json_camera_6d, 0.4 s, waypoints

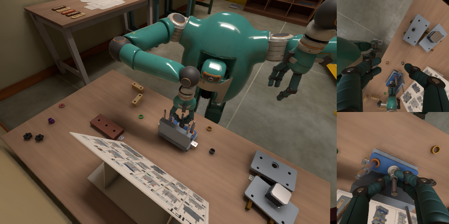R 58 35 734, -6 66 75, 99 14 -5, 5, tips 0 -12 144, 12 11 146, -12 10 145. L 370 -77 557, -6 65 76, -14 75 -65, 50, tips 0 34 146, 12 -33 147, -12 -33 146. Base. Camera 682, 6 -65 -75
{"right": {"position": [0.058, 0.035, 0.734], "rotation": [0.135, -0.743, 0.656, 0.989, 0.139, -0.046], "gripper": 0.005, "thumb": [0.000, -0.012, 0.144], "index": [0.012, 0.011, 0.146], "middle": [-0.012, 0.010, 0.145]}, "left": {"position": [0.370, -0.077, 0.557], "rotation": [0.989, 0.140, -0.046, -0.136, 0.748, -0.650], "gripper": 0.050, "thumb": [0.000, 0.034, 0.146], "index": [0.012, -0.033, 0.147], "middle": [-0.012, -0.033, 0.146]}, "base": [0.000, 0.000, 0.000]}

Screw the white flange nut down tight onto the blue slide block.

{"right": {"position": [0.058, 0.035, 0.734], "rotation": [-0.038, -0.758, 0.652, 0.997, 0.014, 0.075], "gripper": 0.015, "thumb": [0.000, -0.018, 0.145], "index": [0.012, 0.016, 0.146], "middle": [-0.012, 0.015, 0.146]}, "left": {"position": [0.369, -0.077, 0.557], "rotation": [0.990, 0.131, -0.043, -0.127, 0.747, -0.652], "gripper": 0.050, "thumb": [0.000, 0.033, 0.145], "index": [0.012, -0.033, 0.146], "middle": [-0.012, -0.032, 0.146]}, "base": [0.001, 0.000, 0.000]}
